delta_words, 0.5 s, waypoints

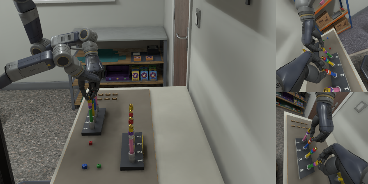R -219 522 1188, -1 100 0, 70 0 71, 4, tips 14 36 124, 25 55 126, 6 54 124, -10 42 56, -22 42 51. L -220 523 1299, 0 100 0, -29 0 96, 4, tips 16 -36 124, 24 -55 125, 6 -56 124, -10 -42 56, -22 -42 51. Base. Camera 1462, -1 39 92, 100 3 0

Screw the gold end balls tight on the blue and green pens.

R left 1 tipnear 1 cw 49 close 4t504513496i497492497m499498499r500501499l501499500 L down 1 away 1 cw 50 close 4t501488496i499507497m500505498r500500500l500500500 B500500500
